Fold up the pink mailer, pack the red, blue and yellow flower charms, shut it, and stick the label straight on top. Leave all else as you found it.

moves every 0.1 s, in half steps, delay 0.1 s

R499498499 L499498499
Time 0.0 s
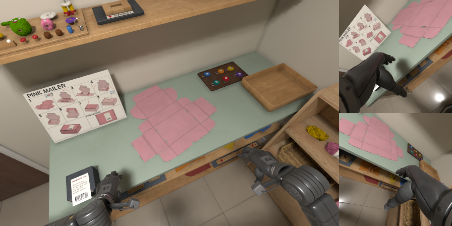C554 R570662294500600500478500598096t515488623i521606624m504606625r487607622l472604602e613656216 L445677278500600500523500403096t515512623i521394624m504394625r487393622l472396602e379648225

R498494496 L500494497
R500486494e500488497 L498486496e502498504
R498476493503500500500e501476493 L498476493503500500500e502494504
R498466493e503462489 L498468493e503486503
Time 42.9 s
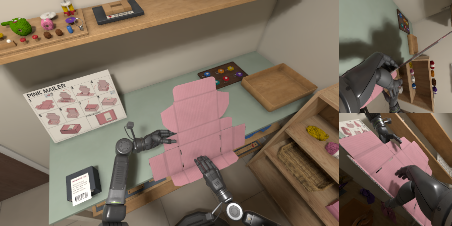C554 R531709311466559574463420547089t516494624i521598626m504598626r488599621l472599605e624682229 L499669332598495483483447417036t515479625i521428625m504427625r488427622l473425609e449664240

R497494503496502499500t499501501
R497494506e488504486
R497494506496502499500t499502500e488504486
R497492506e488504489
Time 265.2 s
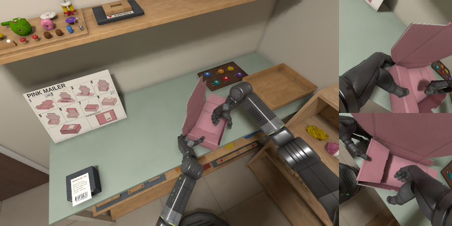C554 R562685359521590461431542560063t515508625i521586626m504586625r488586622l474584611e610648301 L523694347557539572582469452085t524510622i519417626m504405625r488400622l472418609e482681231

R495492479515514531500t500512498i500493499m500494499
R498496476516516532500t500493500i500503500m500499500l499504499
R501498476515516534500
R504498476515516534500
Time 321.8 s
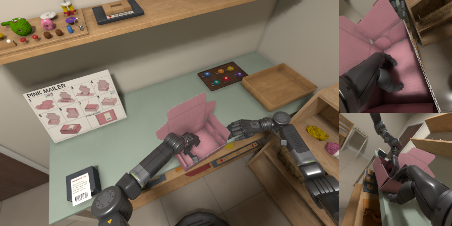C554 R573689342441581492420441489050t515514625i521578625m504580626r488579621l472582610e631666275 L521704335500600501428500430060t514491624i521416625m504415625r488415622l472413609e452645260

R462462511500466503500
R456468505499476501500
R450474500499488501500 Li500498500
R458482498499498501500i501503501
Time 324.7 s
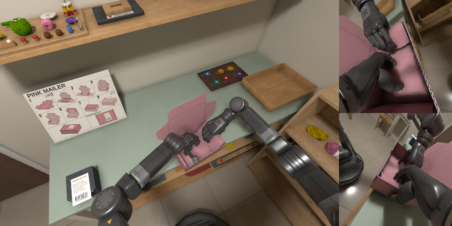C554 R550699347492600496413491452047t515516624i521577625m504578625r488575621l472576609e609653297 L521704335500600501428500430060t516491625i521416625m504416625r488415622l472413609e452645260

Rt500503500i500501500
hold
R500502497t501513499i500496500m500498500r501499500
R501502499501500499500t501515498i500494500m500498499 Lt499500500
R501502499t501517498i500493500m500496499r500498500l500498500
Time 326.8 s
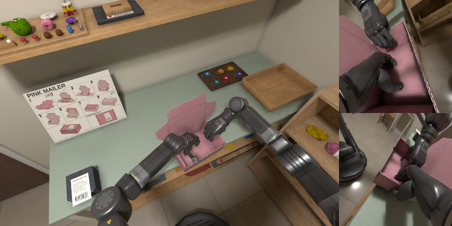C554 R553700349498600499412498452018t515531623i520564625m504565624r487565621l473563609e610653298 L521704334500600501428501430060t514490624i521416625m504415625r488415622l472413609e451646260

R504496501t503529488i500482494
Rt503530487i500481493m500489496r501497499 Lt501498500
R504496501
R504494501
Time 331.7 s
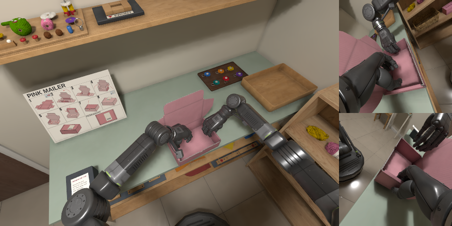C554 R550700354499600499410498457003t514538623i519556624m503557624r488561620l472558609e605650300 L508679331502600502419503441037t515479624i521427625m504426625r488425622l472423609e438634257

R488498513501506501500 L444498513500514497500
R488498513m502487493r500499500l499499500 L445496514501512499500
R488498513500504500500 L445498517501512499500
R488498513500504500500 L445498517500512500500
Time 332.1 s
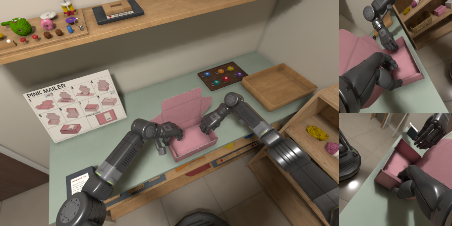C554 R547700357498600499409498460003t514538623i519556624m504557624r488560620l472558609e601648302 L496679334504600502414504449039t515480624i521426625m504426625r488425622l472423609e436634255

R488498513500504500500r500499500l500498500 L447498518500510500500
R489498512 L448496520501510499500
R490498510501504499500 L454498517501508499500
Rr500499500l501497499 L472498509
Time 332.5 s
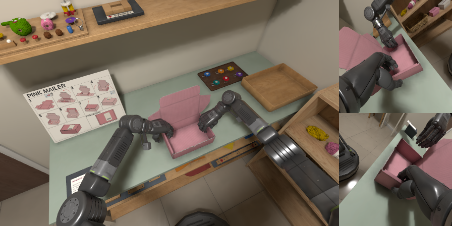C554 R544700361499600499407498462003t514538623i519556624m505557624r488559620l472557610e596644304 L484679338505600502410506456039t515480624i521426625m504426625r488425622l472423609e436633256

L490498502501502501500
R501498499
hold
hold
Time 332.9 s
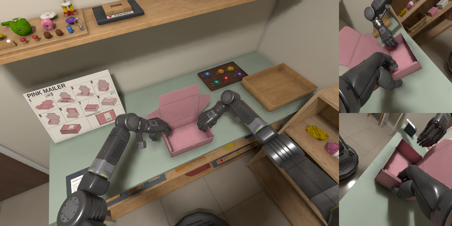C554 R544700361499600499407499463003t515538623i519556624m505556624r488558620l472556609e596644304 L483679339505600503410506457039t515480624i521426625m504426625r488425622l472423609e436633256

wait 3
R503500497
L504500498
hold
L501498499
hold
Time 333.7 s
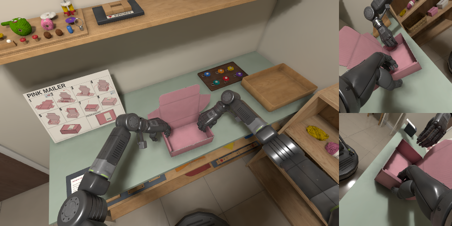C554 R544700361499600499407499463003t515538623i519556624m505556624r488558620l472556609e596644304 L483679339505600503410505457039t515480624i521426625m504426625r488425622l472423609e437633256

Rt502529486i501482492r500499500
Rt501514495i501492497m500494497l500499500
R501502499t499500500i499500500m500501500r500501500l500501500
Rt499499500i497501500r500502500
Rt499499500i499502500m500502500r500503500l499502500
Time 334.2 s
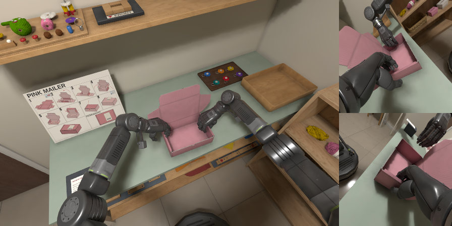C554 R544700361499600499407499463005t516537624i521557625m505557624r488558620l472556609e596644304 L483679339505600503410505457039t515480624i521426625m504426625r488425622l472423609e437633256

R501500499t499499500i499502500m500502500r500503500l499503500
Rt500497500i499504500m500504500r500504500l500504500
Rt500493500i500506500m500506501r500504501l500508500
Rt500494500
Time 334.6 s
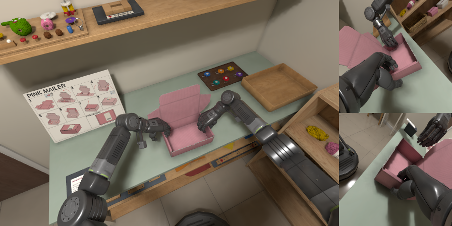C554 R544700361499600499407499463012t515534624i519561625m505561624r488563620l472561609e596644304 L483679339505600503410505457039t515480624i521426625m504426625r488425622l472423609e437633256

Ri501502500m499502501r499501501l501505500
hold
Ri501499500
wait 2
R500496497t500495500i500505500m500505500r500506501l500505500
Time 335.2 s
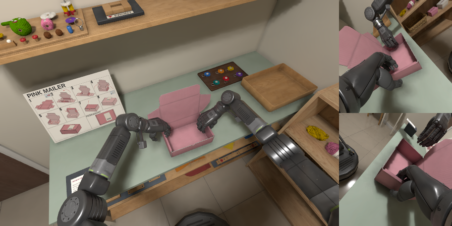C554 R544700361499600499407499463020t515529624i521564625m504564625r487564621l473567609e596644304 L483679339505600503410505457039t515480624i521426625m504426625r488425622l472423609e437633256

R498496496t500490500i500510500m500510500r500510501l500510500
R496496496r500509500
R498492496
R500476497
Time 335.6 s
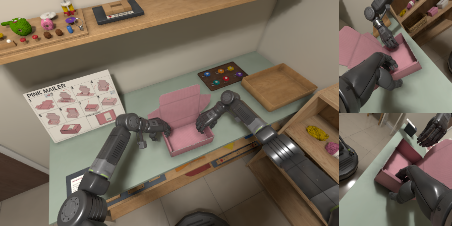C554 R544700361499600499407499463038t515520624i521573625m504574625r487574622l473576609e596644304 L483679339505600503410505457039t515480624i521426625m504426625r488425622l472423609e437633256

R501458499
R501436499
R503424503 L501500499
R516432515499502504500 L500506503500504500500
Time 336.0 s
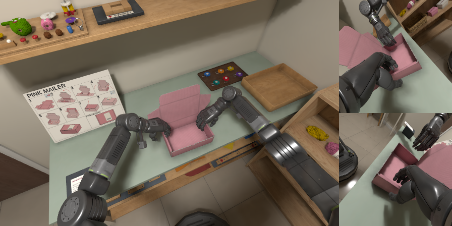C554 R544691361499600499407499463040t515519624i521574625m504574625r487575621l473577609e598643304 L483679339505600503410505457039t515480624i521426625m504426625r488425622l472423609e437633256

R529454527499506507500 L500516506499506499500
R528486526497506506500 L499528507499506499500
R517510514499504504500 L499536504500504500500
R506522503 L500534500
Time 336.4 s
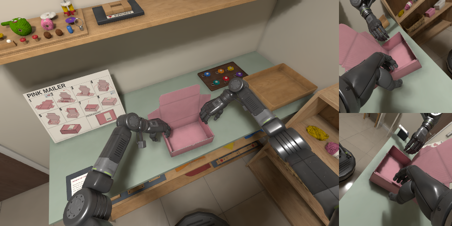C554 R548684366495600498406495466040t515519624i521574625m504574625r487575621l473577609e599638307 L483683340505600502408506460039t515480624i521426625m504426625r488425622l472423609e439634257

R503522497 L500524497e506504505
R500520497 L500520497
R503524497 L497524497499500501500m500498501
Rm500502502 L497524497
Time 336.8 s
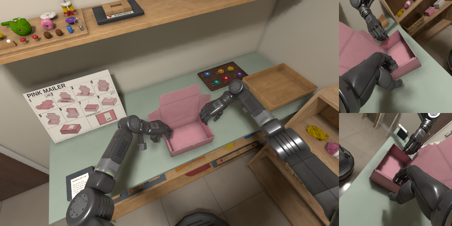C554 R548687366493600499406493466039t515519624i521574625m504573623r487575621l473577609e598639307 L483687341506600503408507461039t515480624i521426625m504427624r488425622l472423609e440635258

R504522498i500501501
Rm501503504 Lm500497503
Rm501504504
Li500499500m500496504
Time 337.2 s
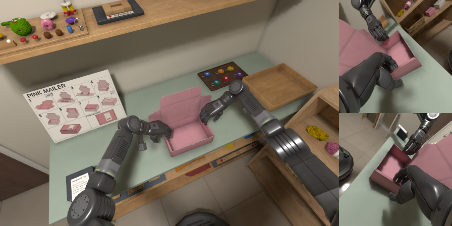C554 R548687366492600499406492466040t515519624i521575626m504572623r487575621l473577609e597638307 L483687341507600504408508461038t515480624i521426625m504427623r488425622l472423609e441636258

Rm500505505
Rm500506505 Li500499501m500495505
R506510497 L497512497
R506494497m500507505 L497494497m500494505
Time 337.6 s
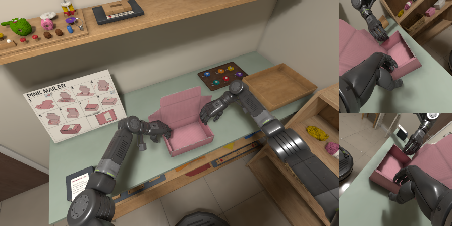C554 R548687366492600499406492466040t515519624i521575626m504572624r487575621l473577609e597638307 L483687341507600504408508461039t515480624i521425626m504428624r488425622l472423609e441636258

R506476497498502496500m500507504 L497476497i500501500
R503460497m500506502 L499460499
R501458496m500499498 L501458496m500500499
R501472493m500496497 L500472494m500503497
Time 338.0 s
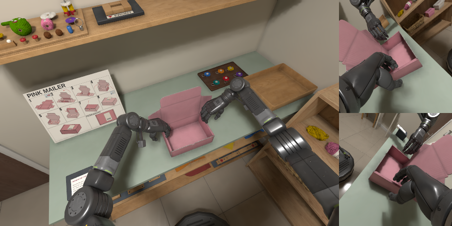C554 R549682367494600498406494467043t515519624i521575626m504579629r487575621l473577609e600639307 L483682341505600502408506461041t515480624i521426626m504422629r488425622l472423609e440634258

Rm500496497 Lm500503497
L501498499500502500500
hold
L501498499
